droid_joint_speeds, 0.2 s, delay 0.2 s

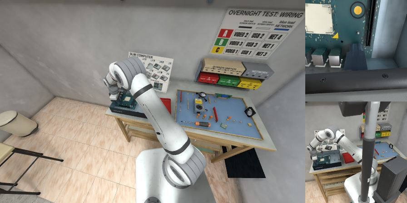R joints -35 48 84 0 49 136, 572 354 882, 0 0 -100, -98 20 0, 0. Torso joints 505. Base. Camera 0 140 1536, 64 -8 -76, -12 -99 0

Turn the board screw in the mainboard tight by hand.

[0.01, -0.01, 0.02, 0.02, -0.03, 0.23, 1.00, 0.000, 0.000, 0.000, 0.00]
